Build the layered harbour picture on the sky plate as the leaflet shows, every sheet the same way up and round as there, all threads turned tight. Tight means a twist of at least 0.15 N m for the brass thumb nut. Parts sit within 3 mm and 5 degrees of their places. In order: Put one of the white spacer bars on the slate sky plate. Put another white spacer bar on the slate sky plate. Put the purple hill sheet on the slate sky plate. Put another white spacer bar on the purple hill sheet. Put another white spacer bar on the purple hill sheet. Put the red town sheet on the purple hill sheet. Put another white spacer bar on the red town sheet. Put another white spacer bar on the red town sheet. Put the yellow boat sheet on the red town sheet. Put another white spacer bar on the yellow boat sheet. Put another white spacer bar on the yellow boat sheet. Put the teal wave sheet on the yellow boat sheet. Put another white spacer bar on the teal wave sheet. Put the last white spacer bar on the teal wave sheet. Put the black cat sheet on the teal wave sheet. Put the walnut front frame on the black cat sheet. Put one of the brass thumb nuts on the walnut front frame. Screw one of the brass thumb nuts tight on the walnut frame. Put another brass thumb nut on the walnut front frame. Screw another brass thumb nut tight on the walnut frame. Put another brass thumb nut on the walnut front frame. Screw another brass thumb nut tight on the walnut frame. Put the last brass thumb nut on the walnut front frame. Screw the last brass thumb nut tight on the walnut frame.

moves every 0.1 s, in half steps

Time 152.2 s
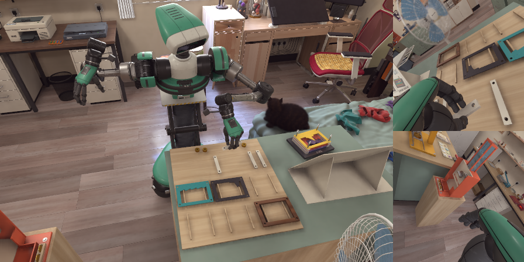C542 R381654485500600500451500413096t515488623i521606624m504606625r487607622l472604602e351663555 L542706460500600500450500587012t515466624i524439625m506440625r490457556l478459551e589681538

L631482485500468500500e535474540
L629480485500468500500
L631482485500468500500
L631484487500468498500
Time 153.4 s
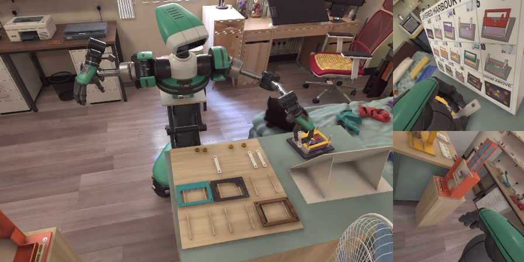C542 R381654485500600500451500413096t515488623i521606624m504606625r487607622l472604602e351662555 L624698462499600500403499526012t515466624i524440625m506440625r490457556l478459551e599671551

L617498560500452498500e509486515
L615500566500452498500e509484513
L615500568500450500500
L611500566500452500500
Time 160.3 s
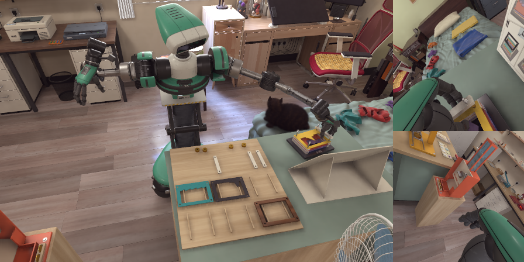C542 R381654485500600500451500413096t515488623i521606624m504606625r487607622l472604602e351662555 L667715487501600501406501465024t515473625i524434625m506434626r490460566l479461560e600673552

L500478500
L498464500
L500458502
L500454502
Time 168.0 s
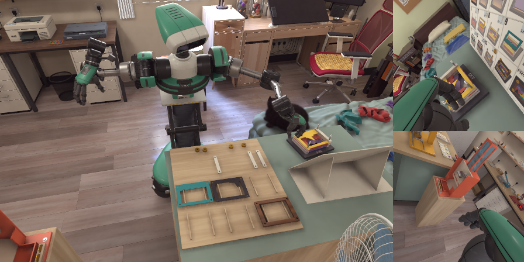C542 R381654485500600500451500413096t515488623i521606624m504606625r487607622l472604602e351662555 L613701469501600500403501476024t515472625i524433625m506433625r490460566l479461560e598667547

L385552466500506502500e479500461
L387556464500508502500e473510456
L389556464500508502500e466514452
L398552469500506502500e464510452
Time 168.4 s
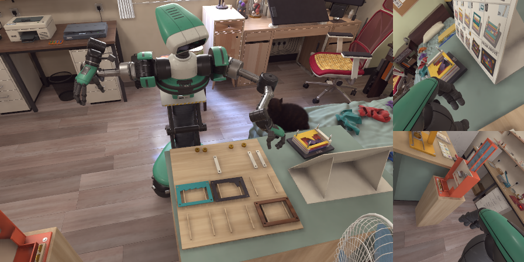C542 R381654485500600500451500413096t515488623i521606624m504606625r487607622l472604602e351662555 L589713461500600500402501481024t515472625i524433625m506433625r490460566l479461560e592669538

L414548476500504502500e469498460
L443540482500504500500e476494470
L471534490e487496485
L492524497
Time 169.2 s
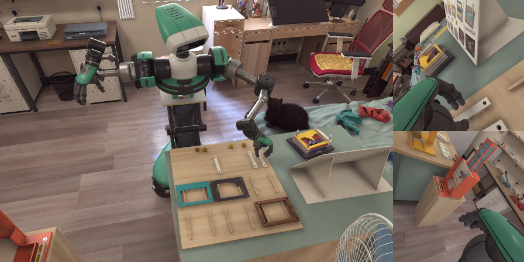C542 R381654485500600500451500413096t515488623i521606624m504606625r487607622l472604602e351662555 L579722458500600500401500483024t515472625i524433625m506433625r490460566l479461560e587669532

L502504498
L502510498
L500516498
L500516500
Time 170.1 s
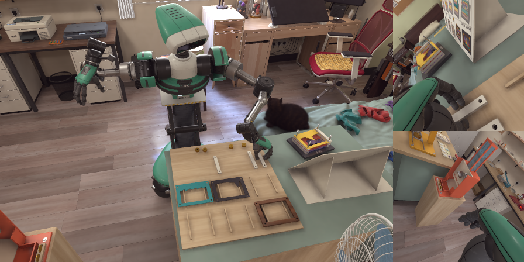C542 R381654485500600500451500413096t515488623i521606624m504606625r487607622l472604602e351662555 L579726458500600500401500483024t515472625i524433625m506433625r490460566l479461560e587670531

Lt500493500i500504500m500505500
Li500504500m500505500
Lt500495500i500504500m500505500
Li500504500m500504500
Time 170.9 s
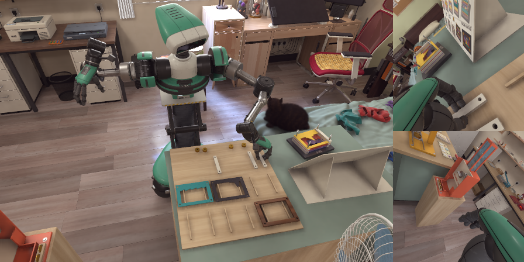C542 R381654485500600500451500413096t515488623i521606624m504606625r487607622l472604602e351662555 L579726458500600500401500483012t515465624i524438625m506439625r490460565l479461559e587670531

Lt501489497r500500497l501499497
Lm500506498r500500497l501499497
hold
Lr500500497l500500498
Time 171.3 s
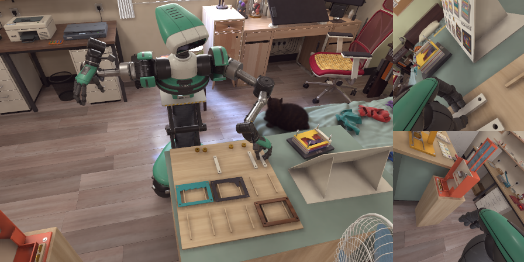C542 R381654485500600500451500413096t515488623i521606624m504606625r487607622l472604602e351662555 L579726458500600500401500483012t515465624i523438625m506439625r490460561l479460555e587670531

L500500500
L500490500r500499497l500500498
L502474500
L510448503500498500500
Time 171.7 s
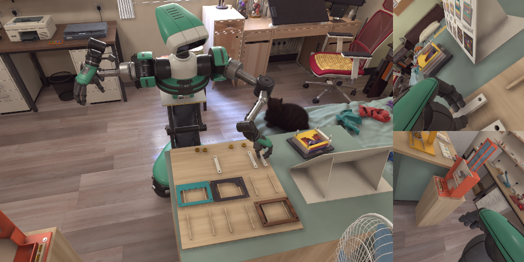C542 R381654485500600500451500413096t515488623i521606624m504606625r487607622l472604602e351662555 L579723458500600500401500483012t515465624i523438625m506439625r490459558l479460553e587670532

L523426510r500499498l500499499e515458511
L545412519500496500500e526432524
L568410527500492500500e531424536
L589424534500490500500t500489496r499499499l500499499e531440544
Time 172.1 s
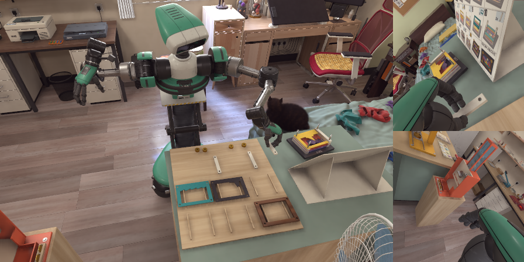C542 R381654485500600500451500413096t515488623i521606624m504606625r487607622l472604602e351663555 L590705462500600500402500479012t515465624i523438625m506439625r490458557l478459552e592658536

L601440537500490502500
L609462542500488502500
L613480544500488500500
L615494544502488498500
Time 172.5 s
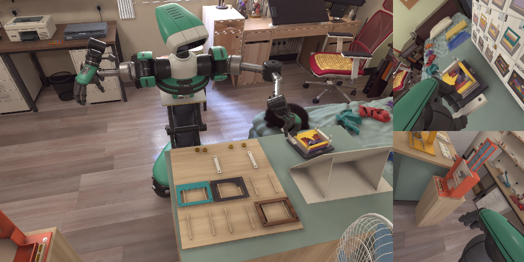C542 R381654485500600500451500413096t515488623i521606624m504606625r487607622l472604602e351662555 L613698471499600500404499471012t515465624i523438625m506439625r490458556l478458551e598654547

L613500542502488498500e519500541
L601504539500490500500e515496535
L583504532500492500500e510500525
L552510520500494498500
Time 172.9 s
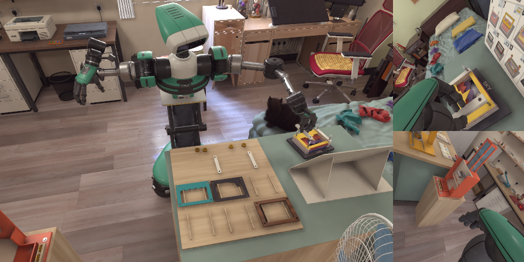C542 R381654485500600500451500413096t515488623i521606624m504606625r487607622l472604602e351662555 L631699478499600500406499465012t515465624i523438625m506439625r490458556l478458551e601654554

L523520510
L506514502
hold
hold
hold
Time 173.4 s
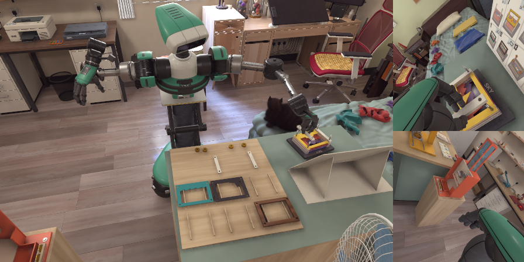C542 R381654485500600500451500413096t515488623i521606624m504606625r487607622l472604602e351662555 L634701479500600501407500464012t515465624i523438625m506439625r490458556l478458551e602655555

L498504500498502498500
L498508498498504498500
L498508498500504498500
L498508500500504498500
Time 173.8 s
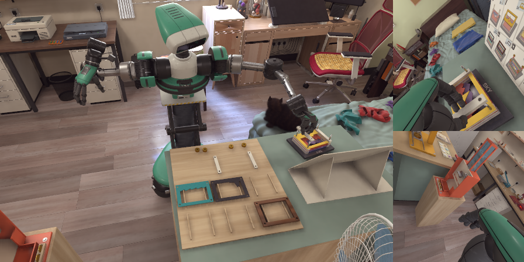C542 R381654485500600500451500413096t515488623i521606624m504606625r487607622l472604602e351662555 L634703479501600500406501466012t515465624i523438625m506439625r490458556l478458551e602656556

L498504500
hold
Lt501490498m499506497r500499500
hold
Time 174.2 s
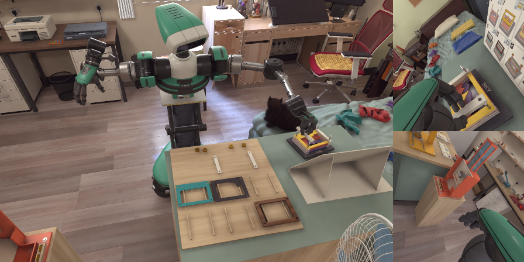C542 R381654485500600500451500413096t515488623i521606624m504606625r487607622l472604602e351662555 L634703479502600500406502467012t515465624i523438625m506439625r490458556l478458551e602656556

L500500500
L500504500
L500510500
L500512500
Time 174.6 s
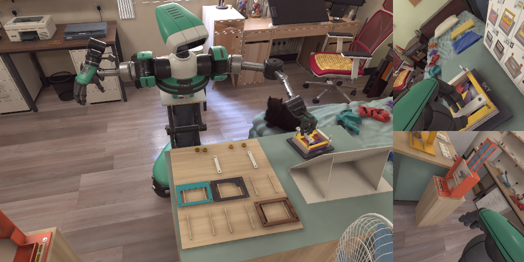C542 R381654485500600500451500413096t515488623i521606624m504606625r487607622l472604602e351662555 L634704479502600500406502467012t515466625i523438625m506440625r490457556l478458551e602656556

L500512500
hold
hold
hold
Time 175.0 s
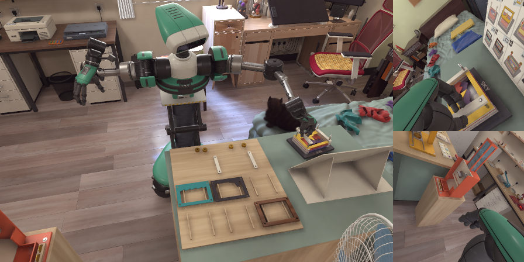C542 R381654485500600500451500413096t515488623i521606624m504606625r487607622l472604602e351662555 L634706479502600499406502467012t515466625i523438625m506440625r490457556l478458551e602657556

L500500502498502500500t500489496
L500502502496504498500
L500502502492504499500
L498502502492502499500
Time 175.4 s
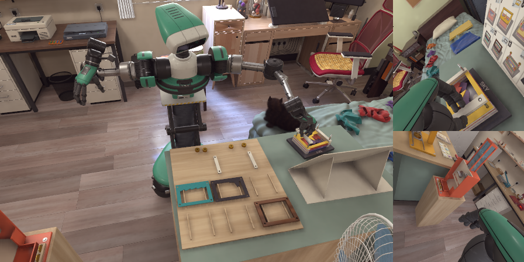C542 R381654485500600500451500413096t515488623i521606624m504606625r487607622l472604602e351662555 L634706479503600497405501469012t515466624i523438625m506439625r490457556l478458551e603657558

L498502502494500500500
hold
hold
hold
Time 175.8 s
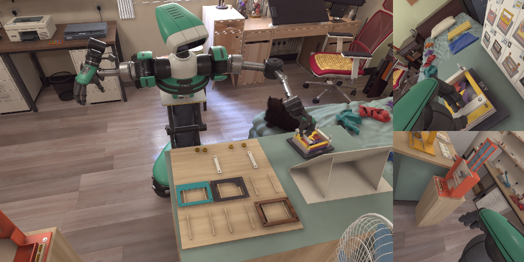C542 R381654485500600500451500413096t515488623i521606624m504606625r487607622l472604602e351662555 L634707479502600494405500469012t515466624i523438625m506439625r490457556l478458551e603657559

L502500500
L502504500502500500500
L500516500
L500528500
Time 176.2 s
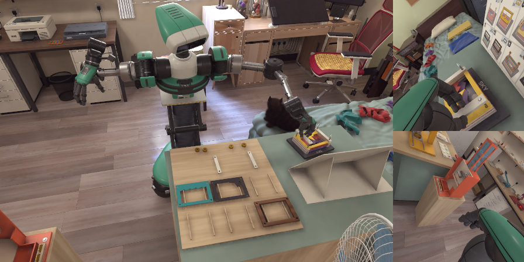C542 R381654485500600500451500413096t515488623i521606624m504606625r487607622l472604602e351662555 L634708479502600495405501469012t515466624i523438625m506439625r490457556l478458551e603658559

L500534500
L500532500
L500524500
L500516500
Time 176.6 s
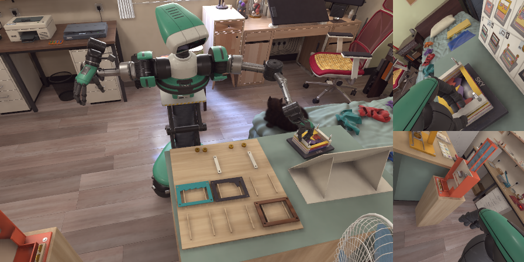C542 R381654485500600500451500413096t515488623i521606624m504606625r487607622l472604602e351662555 L634715479502600495405501469012t515466624i523438625m506439625r490457556l478458551e603659559

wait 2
Lt500492498i500504499m500504499
Lt500497500i500501500m500501500
L500500500t500501500i500499500m500499500
Lt500501500i500499500m500499500
Lt500502500i500498500m500498500
Lt500502500i500497500m500498500
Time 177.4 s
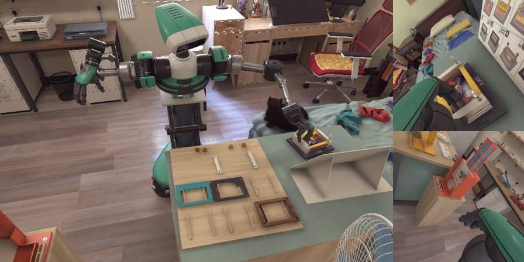C542 R381654485500600500451500413096t515488623i521606624m504606625r487607622l472604602e351662555 L634715479502600495405501469015t515468625i524437625m506438625r490457556l478458551e603660559

Lt500504500i500496500m500496500
Lt500505500i500498500m500498500r500501502l500501501
Lm500498500r500500504l500501503
Lr500501504
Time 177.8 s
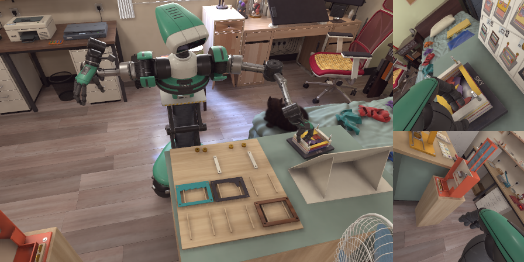C542 R381654485500600500451500413096t515488623i521606624m504606625r487607622l472604602e351662555 L634715479503600495405501469023t515472625i524434625m506435625r490458557l478459552e603660559

Lr500503504l501502506
L500498500r500503504l501500503
L500496500r500502504l500499503
L500486500r500500502l500500502
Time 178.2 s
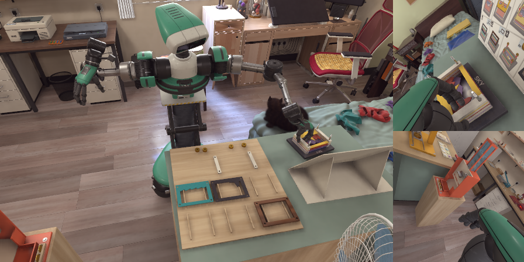C542 R381654485500600500451500413096t515488623i521606624m504606625r487607622l472604602e351662555 L634715479503600495405501469024t515473625i524434625m506434625r490461563l478460557e603660559

L500474502r500500502l500500502
L500450502r500499502
L494432498l501501501
L465432482502510502500m501500500e495474486
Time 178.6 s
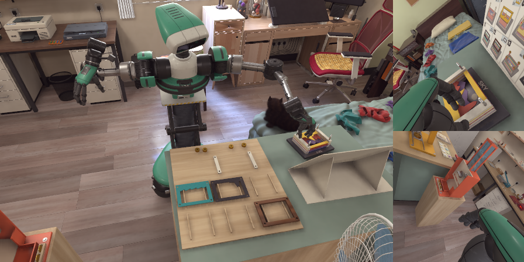C542 R381654485500600500451500413096t515488623i521606624m504606625r487607622l472604602e351662555 L633706479502600495405501469024t515473625i524434625m506434625r490460566l478460559e603658559

L429444467506524502500
L405462457508532501500
L394478451506534502500
L392490452504536502500
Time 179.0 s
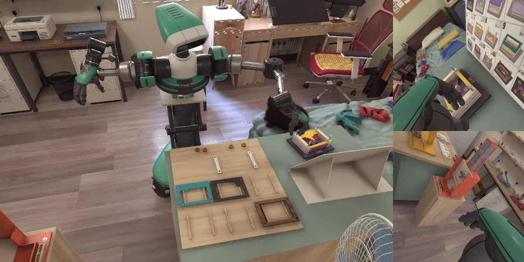C542 R381654485500600500451500413096t515488623i521606624m504606625r487607622l472604602e351662555 L616697471501600499401501488024t515473625i524434625m507434625r490460566l479461560e601654553

L394496451504536500500
L407500457502532500500e481492461
L421500464500526502500e484492469
L446500476500518502500e488496479
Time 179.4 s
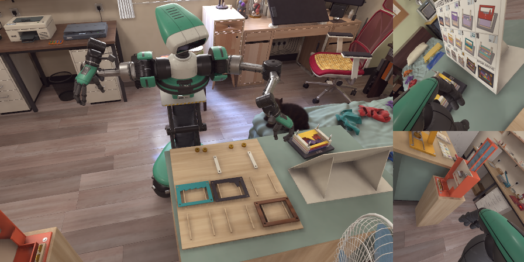C542 R381654485500600500451500413096t515488623i521606624m504606625r487607622l472604602e351662555 L596697462500600500401500511024t515473625i524434625m507434625r490460566l479461560e597653545

L467500486500510500500e493494490
L486502495500506500500e498500496
hold
hold
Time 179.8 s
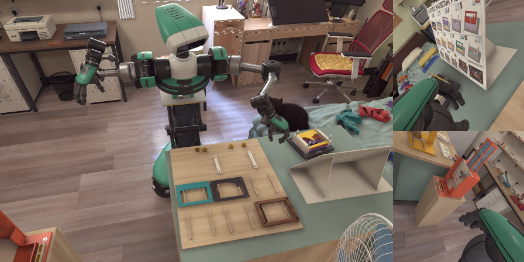C542 R381654485500600500451500413096t515488623i521606624m504606625r487607622l472604602e351663555 L592697460500600500401500517024t515473625i524434625m507434625r490460566l479461560e596653544

hold
L490500495500502500500t500502499i500498500m500497500
L475504490500508500500t500508499i500492500m500492500
L454508479500516500500t500508500i500491500m500491500
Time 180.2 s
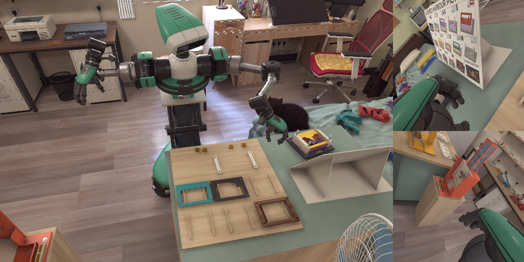C542 R381654485500600500451500413096t515488623i521606624m504606625r487607622l472604602e351663555 L588698458500600500402500520033t515477624i524429625m507429625r490460566l479461560e596653543

L434514471500522500500
L413518460500528500500e473498462
L398520453500534500500e467498456
L392520452498536500500e460502451
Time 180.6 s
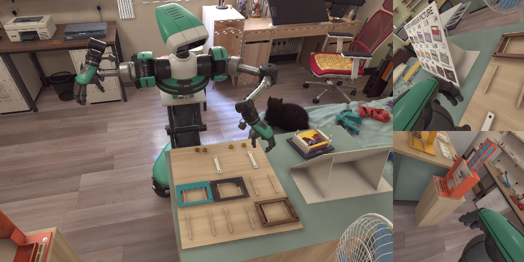C542 R381654485500600500451500413096t515488623i521606624m504606625r487607622l472604602e351662555 L570702449500600501409500541042t515481625i524425625m507425625r490460566l479461560e590653535

L390522452498536500500e459506453
L390522452500538500500e452506451
L390522452500538500500e448506452
L390520452498536502500e447508456
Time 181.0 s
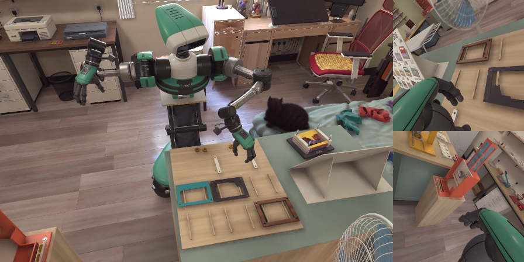C542 R381654485500600500451500413096t515488623i521606624m504606625r487607622l472604602e351662555 L547706439501600500423500564042t515481625i524425625m507425625r490460566l479461560e580654524

L390522452498536502500e441512454
L392522452500538500500e437512458
L392524452500538500500e431512459
L390520450498536500500e427512463
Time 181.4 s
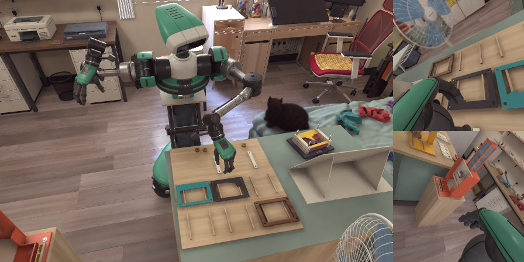C542 R381654485500600500451500413096t515488623i521606624m504606625r487607622l472604602e351662555 L524711429500600501442499582042t515481625i524425625m507425625r490460566l479461560e567656515

L390522452498536500500e423516467
L392520452498536500500e420518472
L398520453498534500500e416518478
L413522460498530500500e423518484
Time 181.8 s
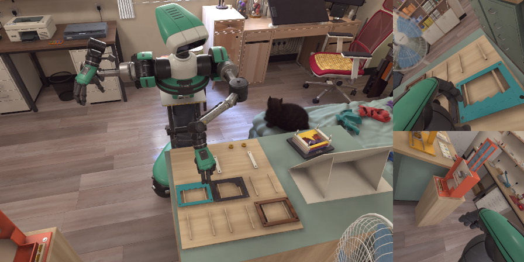C542 R381654485500600500451500413096t515488623i521606624m504606625r487607622l472604602e351662555 L502716419501600501465499594042t515481625i524425625m507425625r490460566l479461560e549660509

L432522469498524502500
L461526481498514502500
L485524491
L500516496
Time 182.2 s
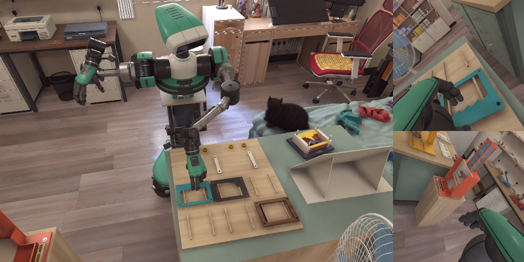C542 R381654485500600500451500413096t515488623i521606624m504606625r487607622l472604602e351662555 L495721415500600501473500596042t515481625i524425625m507425625r490460566l479461560e539663507

hold
hold
hold
L498504500
L498510500
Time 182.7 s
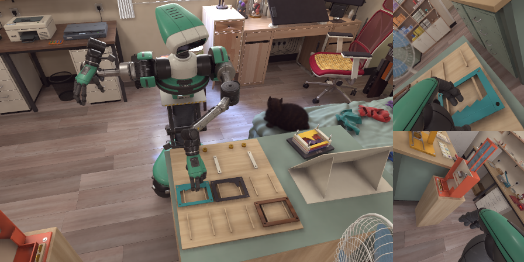C542 R381654485500600500451500413096t515488623i521606624m504606625r487607622l472604602e351662555 L494722415500600500473500596042t515481625i524425625m507425625r490460566l479461560e539664507

L498516500
L500516500
L500516500
L500514500
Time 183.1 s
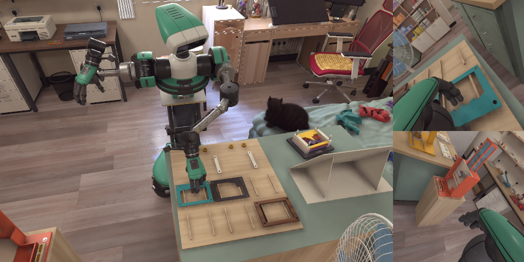C542 R381654485500600500451500413096t515488623i521606624m504606625r487607622l472604602e351662555 L494725415500600500473500596042t515481625i524425625m507425625r490460566l479461560e538666507

hold
hold
hold
Lt500493500i500505500m500505500
hold
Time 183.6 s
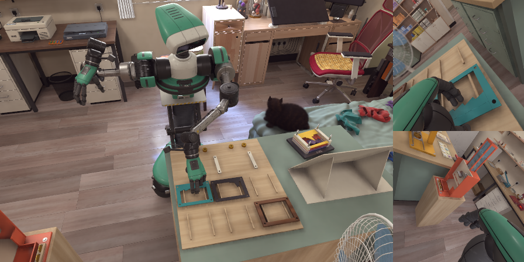C542 R381654485500600500451500413096t515488623i521606624m504606625r487607622l472604602e351662555 L494726415500600500473500596036t515478625i524427625m507427625r490460566l479461560e538666507

Li500505500m500505500
Lt500496500i500505500m500505500
Lt500498499i500501500m499500500
Lt501494498i500502499m499501499r500500499l500500499
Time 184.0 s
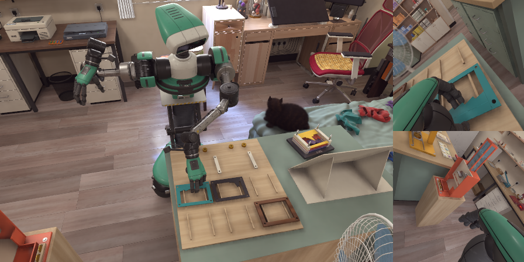C542 R381654485500600500451500413096t515488623i521606624m504606625r487607622l472604602e351662555 L494726415500600500473500596031t514476625i524429626m506431625r490460566l479461559e538666507

Lt501489497i499504499m500502499r500500497l500500497
Lm500504499l501500497
Lt501492498r500500497
Li500506499r500500497l501499497
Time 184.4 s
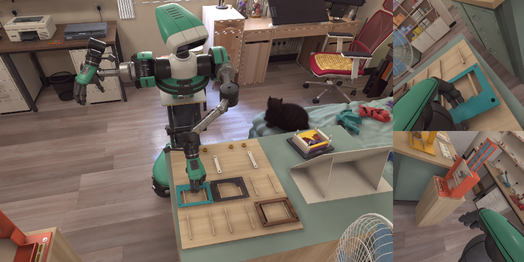C542 R381654485500600500451500413096t515488623i521606624m504606625r487607622l472604602e351662555 L494726415500600500473500596028t515473624i523429625m506431625r490460563l479461556e538666507

Lt501492499
Lr500500497l500500498
Lt501490498i499506499r500499497l500500498
L500492500t501489498i499507499m500504499l500500498
L500480500r500499497l500499498
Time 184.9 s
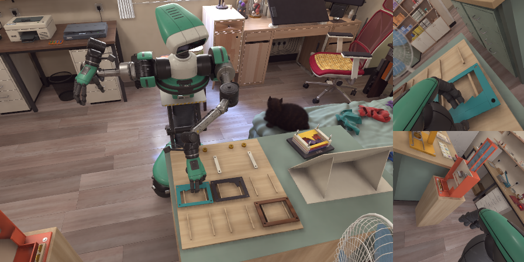C542 R381654485500600500451500413096t515488623i521606624m504606625r487607622l472604602e351662555 L494726415500600500473500596028t514474624i524429625m506432625r490459559l479460553e538666507

L513460507
L535442519r500499498l500499499
L567440533500498500500e589462514
L596454547500496500500e612466526
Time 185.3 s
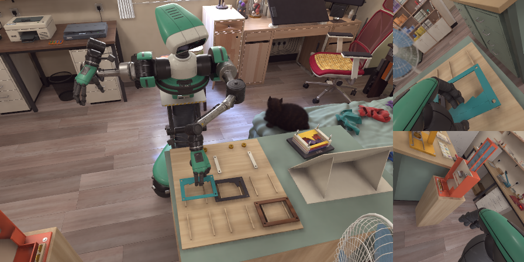C542 R380654485500600500451500413096t515488623i521606624m504606625r487607622l472604602e351662555 L501716418500600499472501596028t514474624i524429626m507432625r490458556l478459551e549661509

L614468558502496500500r499498499l500499499e623476541
L619472562502496500500e620482553
L619472562502496500500e611484562
L619472562502496500500e601488569
